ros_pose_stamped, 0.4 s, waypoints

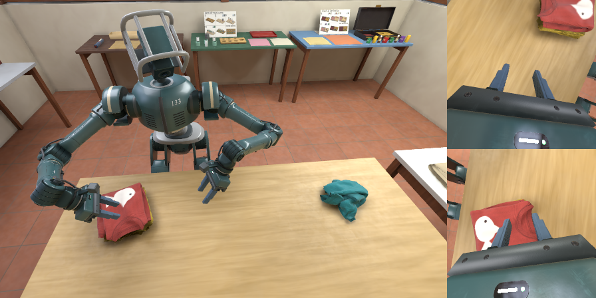R 501 -163 173, -14 55 -82, 95 31 4, 44. L 482 154 193, 21 -53 -82, -96 -26 -8, 50. Base. Camera 915 177 842, -71 8 -70, 11 99 1
right_pose: {position: {x: 0.5015, y: -0.1625, z: 0.1734}, orientation: {x: -0.557, y: -0.775, z: -0.192, w: 0.230}}
right_gripper: {position: 0.0441}
left_pose: {position: {x: 0.4818, y: 0.1544, z: 0.1928}, orientation: {x: 0.751, y: -0.588, z: 0.260, w: 0.152}}
left_gripper: {position: 0.0499}
base: {forward: 0.0000, left: 0.0000, turn_left: 0.000}

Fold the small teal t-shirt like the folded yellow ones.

right_pose: {position: {x: 0.5012, y: -0.1623, z: 0.1731}, orientation: {x: -0.557, y: -0.775, z: -0.192, w: 0.230}}
left_pose: {position: {x: 0.4825, y: 0.1545, z: 0.1915}, orientation: {x: 0.751, y: -0.588, z: 0.258, w: 0.155}}
base: {forward: -0.0042, left: 0.0607, turn_left: 0.000}
